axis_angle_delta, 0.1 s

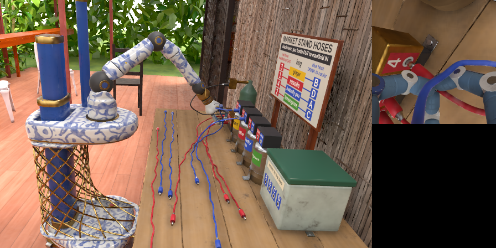R 697 151 55, 62 1 -78, -78 -1 -62, 3, tips 0 -8 129, 10 2 134, -10 3 134. Base. Camera 383 -1339 606, 7 93 -36, 100 -4 7

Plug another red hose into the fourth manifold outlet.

position: 0.2 0.1 0.2; gripper: 0.0; thumb: 0.0 0.1 0.0; index: -1.2 -0.4 -0.8; middle: 1.2 -0.4 -0.8
base: 0.0 0.0 0.0
